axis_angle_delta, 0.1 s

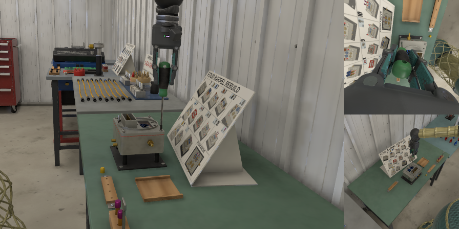R 770 66 272, -1 -1 -100, -95 -30 1, 31. Base. Camera 1010 -857 413, -21 94 -26, 97 24 6

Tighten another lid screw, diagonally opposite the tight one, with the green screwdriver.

position: -0.2 0.0 0.0; rotation: 0.00 0.00 1.00 27.8; gripper: 0.0
base: 0.0 0.0 0.0
